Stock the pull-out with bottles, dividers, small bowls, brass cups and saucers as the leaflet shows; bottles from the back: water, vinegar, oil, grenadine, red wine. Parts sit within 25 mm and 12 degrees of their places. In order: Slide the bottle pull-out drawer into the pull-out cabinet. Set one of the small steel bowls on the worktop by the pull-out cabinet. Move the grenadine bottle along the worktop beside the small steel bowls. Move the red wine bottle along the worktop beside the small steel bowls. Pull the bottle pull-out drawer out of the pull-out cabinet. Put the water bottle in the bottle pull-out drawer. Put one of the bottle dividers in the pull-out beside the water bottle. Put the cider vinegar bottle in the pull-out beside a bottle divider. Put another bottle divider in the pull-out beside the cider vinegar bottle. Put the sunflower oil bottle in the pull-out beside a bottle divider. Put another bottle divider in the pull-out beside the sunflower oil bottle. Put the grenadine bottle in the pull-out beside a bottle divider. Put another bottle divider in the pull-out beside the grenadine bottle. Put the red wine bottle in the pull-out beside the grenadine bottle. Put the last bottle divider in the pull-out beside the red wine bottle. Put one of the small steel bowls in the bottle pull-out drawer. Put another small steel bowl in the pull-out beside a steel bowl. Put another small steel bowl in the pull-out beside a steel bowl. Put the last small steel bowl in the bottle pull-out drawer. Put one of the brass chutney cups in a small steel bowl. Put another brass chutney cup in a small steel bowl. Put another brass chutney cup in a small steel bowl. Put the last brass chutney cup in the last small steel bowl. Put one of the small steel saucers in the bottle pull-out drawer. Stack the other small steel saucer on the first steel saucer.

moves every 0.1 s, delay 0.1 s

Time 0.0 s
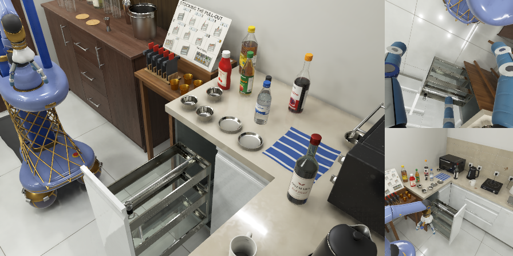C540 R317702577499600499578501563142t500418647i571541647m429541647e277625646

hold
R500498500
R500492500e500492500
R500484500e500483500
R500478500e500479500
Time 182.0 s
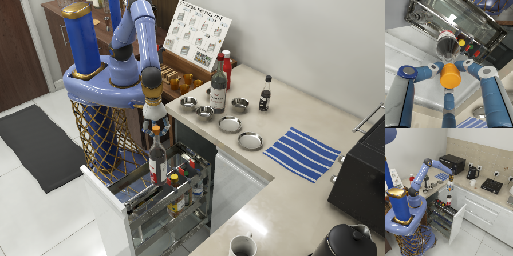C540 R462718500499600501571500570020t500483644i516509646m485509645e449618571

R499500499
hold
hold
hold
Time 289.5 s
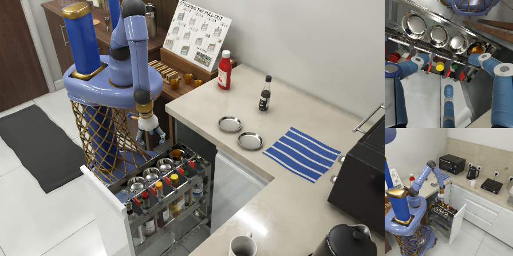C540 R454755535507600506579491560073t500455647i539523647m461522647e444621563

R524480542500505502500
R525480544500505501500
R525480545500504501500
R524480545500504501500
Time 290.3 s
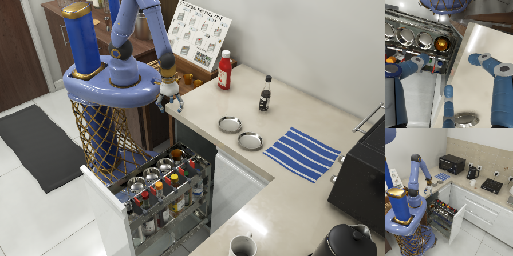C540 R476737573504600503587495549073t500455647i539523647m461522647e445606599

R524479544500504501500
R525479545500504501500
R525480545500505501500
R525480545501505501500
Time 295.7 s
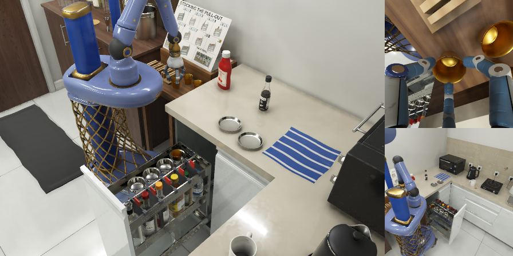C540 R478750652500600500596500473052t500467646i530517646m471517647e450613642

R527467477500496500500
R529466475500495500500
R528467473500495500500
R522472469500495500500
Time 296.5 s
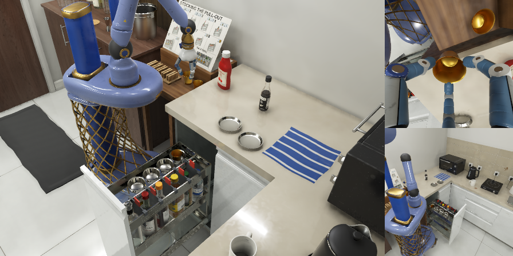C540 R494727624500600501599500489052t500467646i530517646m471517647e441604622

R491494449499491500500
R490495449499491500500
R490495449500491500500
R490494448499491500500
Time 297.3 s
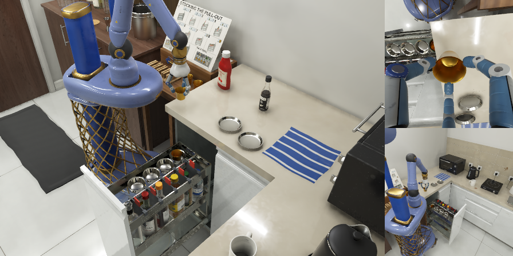C540 R485723580501600501598499517052t500467646i530517646m471517647e435602609

R484523461499493501500e527508491
R482531464499493500500
R481536467499493500500
R480538468499494500500
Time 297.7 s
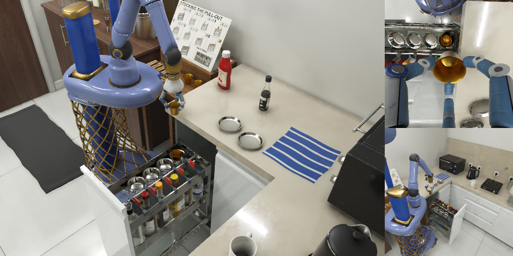C540 R477734564500600501596500529052t500467646i530517646m471517647e445606603

R480539469499494500500
R480539470499494500500
R482539471499494500500
R485542477499494500500
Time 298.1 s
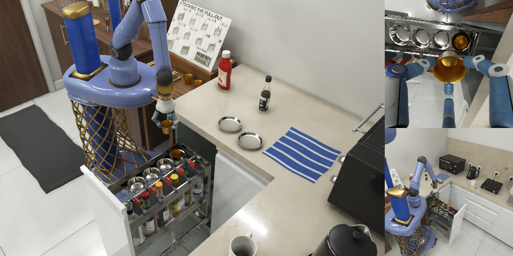C540 R469751550499600501593500538052t500467646i530517646m471517647e455614586

R489545484499495499500
R494548491499496499500
R497550496499497500500
R499548499499497500500
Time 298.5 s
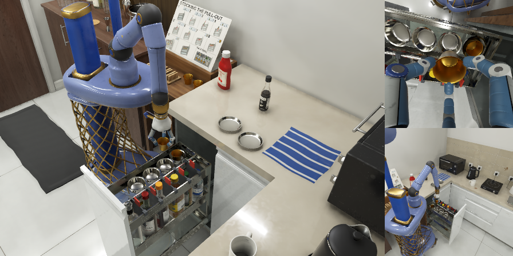C540 R464771544499600501590500544052t500467646i530517646m471517647e458628565

R500543501500498499500
R500533502500499499500
R500523501
R501512501
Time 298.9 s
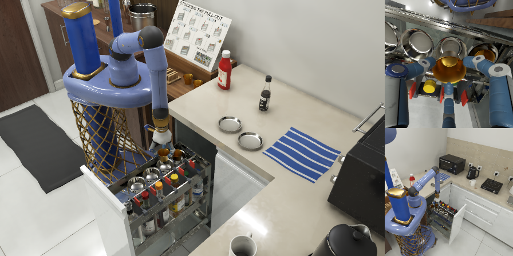C540 R464788543500600501588500547052t500467646i530517646m471517647e460643552

hold
hold
hold
R500503500
R500507501
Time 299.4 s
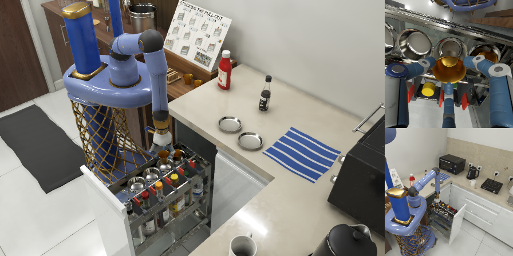C540 R465790544500600500588500547052t500467646i530517646m471517646e460646550

R501513501
R501519500
R501522500
R501522501
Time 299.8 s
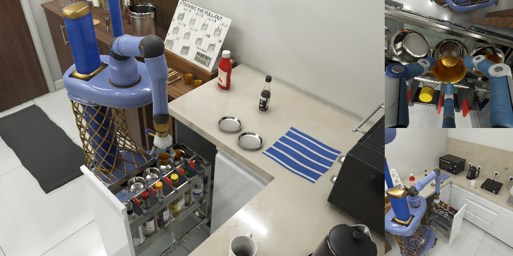C540 R465795544500600500588500547052t500467646i530517646m471517646e461652547

R500519501
R500514501
R500507500
R500502500
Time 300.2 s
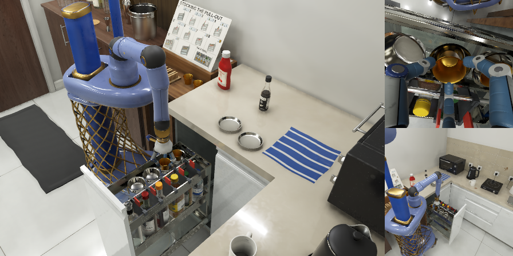C540 R465804544500600500588500547052t500467646i530517646m471517647e462660544

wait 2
Rt500503499i497498499m504498499
Rt500501500i499500500m501500500
Rt500499500i501500500m499500500
Rt500498500i501501500m498501500
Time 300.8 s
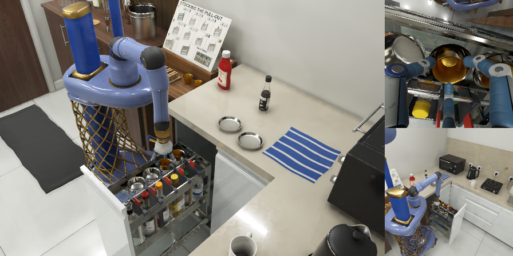C540 R465804544500600500588500547053t500466646i531518646m470517647e461661544

Rt500497500i502501500m498501500
Rt500497500i502501500m498501500
Rt500492500i507504500m493504500
Rt500492500m493504500
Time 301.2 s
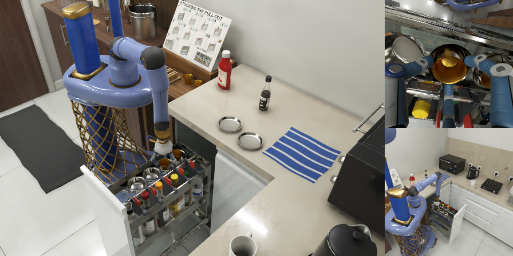C540 R465804544500600500588500547062t500461647i534520646m467519647e461661544

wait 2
Rm497501500
Rm496501500
hold
Rm496502500
hold
Rm496501500
Rm496501500
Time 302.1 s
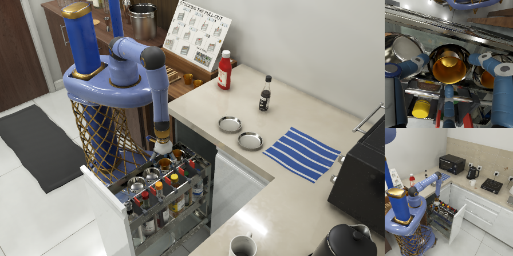C540 R465804544500600500588500547073t500455647i539522646m462523647e461661544

R500498500
R500493500
R500484500m497500500
R500474499500499500500m501499500
R500464500m502499500
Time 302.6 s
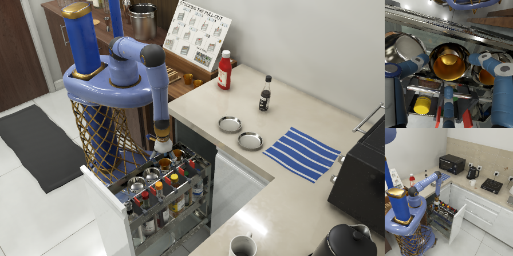C540 R465799544500600500588500547075t500455647i539522646m458523647e461654547

R500455500500499500500
R500449500
R501447500501498501500m501500500e498453537
R501447501501497501500e498456542
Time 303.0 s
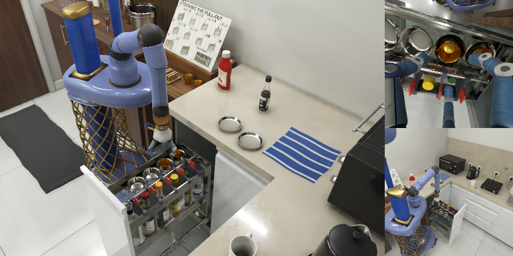C540 R465779544500600500587500549074t500455647i539522646m460522647e459634559

R502448504e496459545
R504451511500498500500
R508456521500497500500
R512462530501498501500
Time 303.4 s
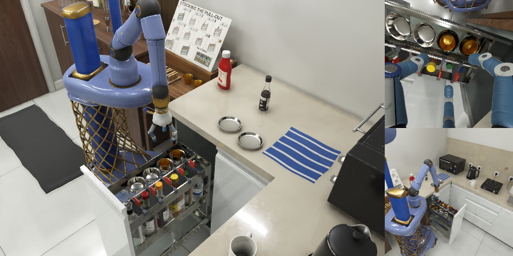C540 R466759546501600500586500551074t500455647i539522646m461523647e456620573

R514466537501498501500
R515468541500497501500
R515468542500497501500
R516468543501498501500
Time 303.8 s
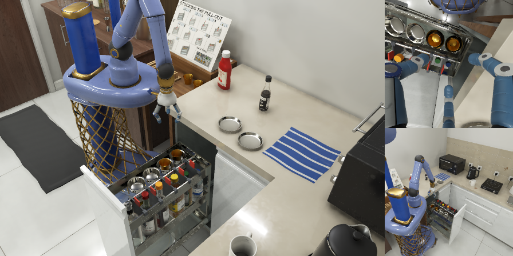C540 R473742564500600499583500555074t500455647i539522646m461523647e448607599

R516468543501498500500
R515472543501497500500
R514477545501497501500
R513486547501498501500
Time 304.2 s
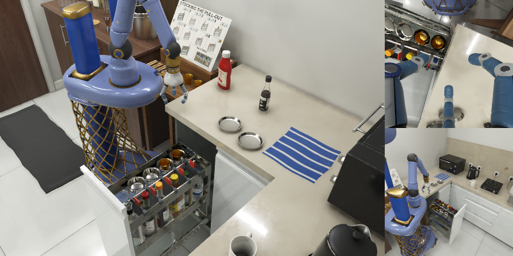C540 R479729583500600499581500558074t500455647i539522646m461523647e435602609

R512497549501498500500
R511506550501497500500
R510512552501497500500
R509515553501497500500
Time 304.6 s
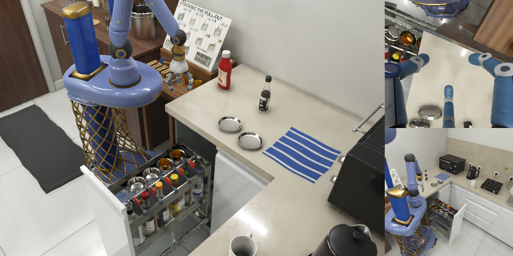C540 R484728601500600499580501561074t500455647i539522646m461523647e435602612

R509515553501497500500
R509515553501497500500
R508515553e518509526
R506514554501498500500e515510528
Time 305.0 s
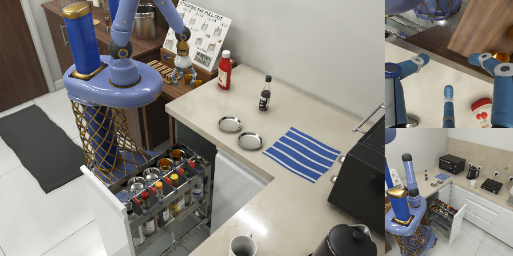C540 R489734624500600499577501564074t500455647i539522646m461523647e443605620

R506513555501497499500e514511528
R506512554e513512528
R505512554502498500500e511514529
R504514551501498500500e511515529
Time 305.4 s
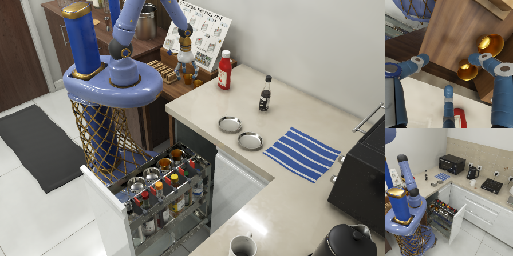C540 R492740650500600499575501566074t500455647i539522646m461523647e450611637

R504515544501498500500e511516526
R503515533
R502514521
R501510511
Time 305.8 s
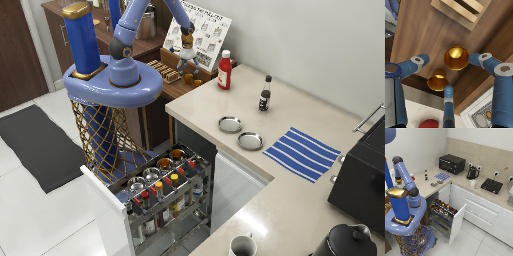C540 R494747667499600499573501568074t500455647i539522646m461523647e455618646

hold
hold
hold
R500505500
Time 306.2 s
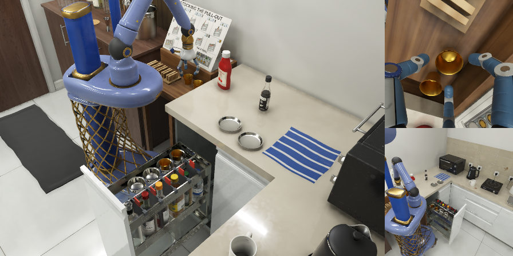C540 R494749668500600500573500568074t500455647i539522646m461523647e455618647

R500511500t500503500i498499500m503499500
R501515500t500508500i493496500m507496500
R501516499t500512500i490494500m510494500
R500510499t500512500i490494500m510494500
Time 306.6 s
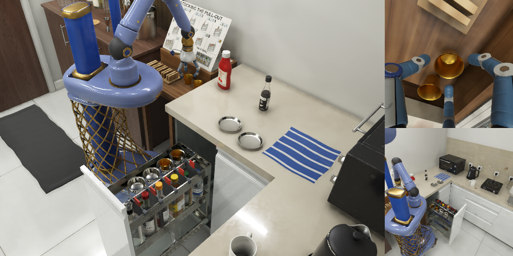C540 R494753669500600500573500568068t500459647i537521646m463521647e458621648

R500503500t500501500i496498500m504498500
Rt500503499i495498499m505497499
Rt500507497i492495497m508495497
Rt500507498
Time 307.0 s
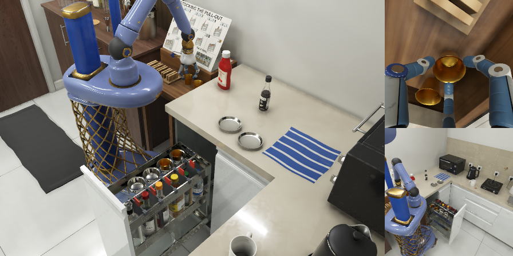C540 R495755669500600500573500568053t500466647i531518647m469517647e459622649

hold
hold
R500495500
R500488499
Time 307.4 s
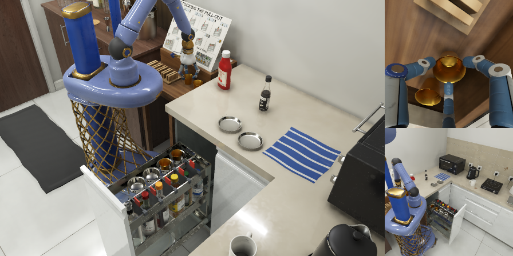C540 R495755668500600500573500568052t500466646i530517646m470517646e460622649

R499478497
R499471493500501500500
R500468484500502500500
R499469473500503500500
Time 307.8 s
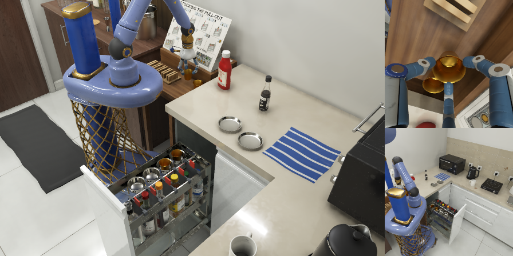C540 R494745666500600501574500567052t500466646i530517646m470517646e454617645

R498475461500503500500
R498481453499502500500
R498484449499502501500
R498485448499502501500
